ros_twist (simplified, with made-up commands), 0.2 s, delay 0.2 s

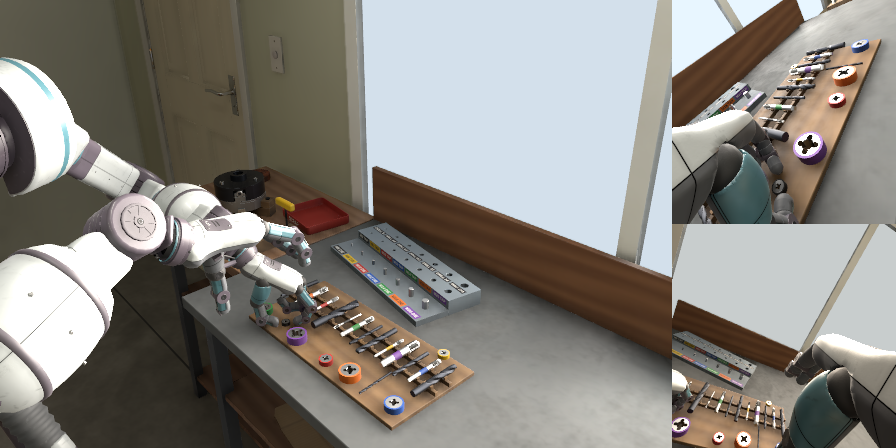R 577 162 283, 12 38 -92, 58 72 37, 119, tips 21 -14 152, 30 130 154, 6 130 154. L 466 402 8, 5 -2 -100, -90 -43 -4, 15, tips 24 -33 133, 26 -83 135, 8 -54 93. Base. Camera 1068 -556 790, -40 81 -44, 91 42 -5

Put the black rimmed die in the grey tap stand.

right_twist: {linear: {x: 0.000, y: 0.000, z: 0.000}, angular: {x: 0.00, y: 0.00, z: 0.00}}
right_gripper: {position: 0.119}
right_thumb: {thumb_x: 0.000, thumb_y: 0.000, thumb_z: 0.000}
right_index: {index_x: 0.000, index_y: 0.000, index_z: 0.000}
right_middle: {middle_x: 0.000, middle_y: 0.000, middle_z: 0.000}
left_twist: {linear: {x: -0.001, y: 0.006, z: -0.008}, angular: {x: 0.00, y: 0.00, z: 0.00}}
left_gripper: {position: 0.012}
left_thumb: {thumb_x: -0.001, thumb_y: -0.019, thumb_z: 0.001}
left_index: {index_x: 0.002, index_y: 0.018, index_z: 0.003}
left_middle: {middle_x: 0.000, middle_y: 0.000, middle_z: 0.000}
cmd_vel: {linear: {x: 0.000, y: 0.000}, angular: {z: 0.00}}
